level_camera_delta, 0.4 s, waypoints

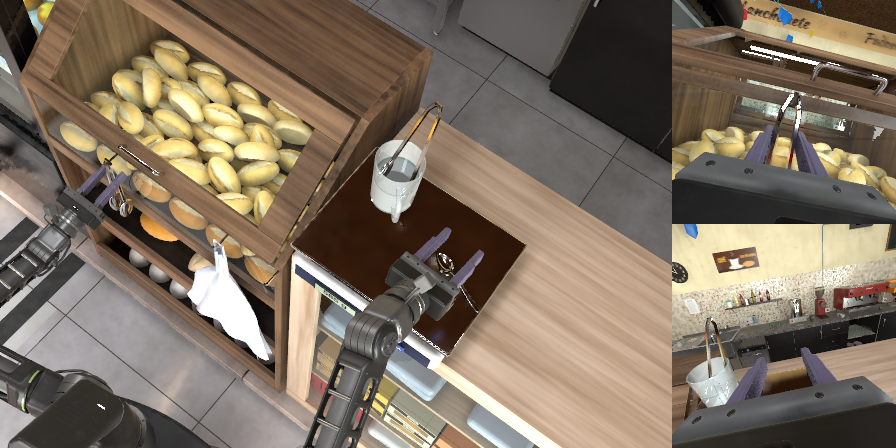R 299 1255 618, 64 24 73, 76 -7 -64, 58. L -435 1753 1043, 59 -17 79, 80 0 -60, 37. Camera 1924, 6 88 46, 100 -7 0

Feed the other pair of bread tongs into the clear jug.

R500500501501500500500 L500500499499500500493
